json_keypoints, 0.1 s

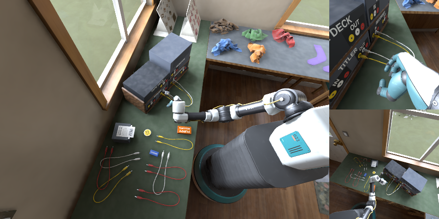R 476 -488 107, 43 -26 -87, -73 -66 -16, 11, tips 17 28 106, 18 66 108, 6 43 74, -10 40 66, -21 39 59. Base. Camera 658 54 1054, -13 -46 -88, -98 20 3
{"arm": {"points": [425.0, -457.0, 210.8, 487.8, -477.9, 109.5, 464.9, -498.8, 104.5], "thumb": [17.3, 28.1, 106.4], "index": [17.5, 65.8, 107.9], "middle": [6.0, 43.2, 73.7], "ring": [-9.5, 39.7, 65.5], "little": [-21.3, 38.6, 59.2]}, "base": [0.0, 0.0, 0.000]}

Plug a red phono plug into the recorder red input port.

{"arm": {"points": [431.9, -432.2, 211.3, 491.9, -456.2, 109.0, 468.5, -477.4, 105.2], "thumb": [17.3, 27.8, 105.8], "index": [16.9, 66.1, 107.2], "middle": [5.7, 43.6, 73.6], "ring": [-9.5, 39.7, 65.6], "little": [-20.4, 38.4, 59.0]}, "base": [-0.1, 0.0, 0.000]}
